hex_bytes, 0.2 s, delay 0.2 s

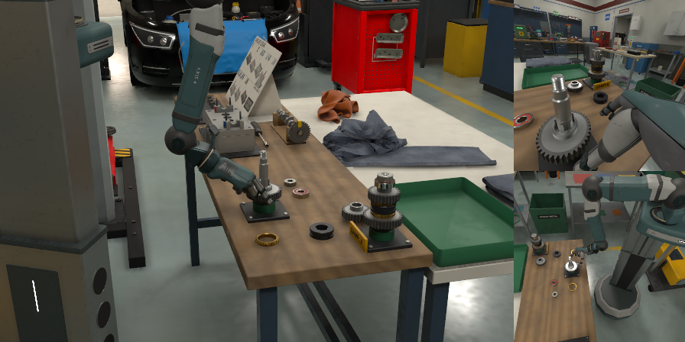R -17 626 1451, 38 81 44, 75 0 -66, 63, tips 14 -7 124, 15 97 126, 6 45 63. Base. Camera 698, -1 36 93, 100 2 0

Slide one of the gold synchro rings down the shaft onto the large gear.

6CC9887347747B08D150080C7FB7FF80080080080080083D800800800
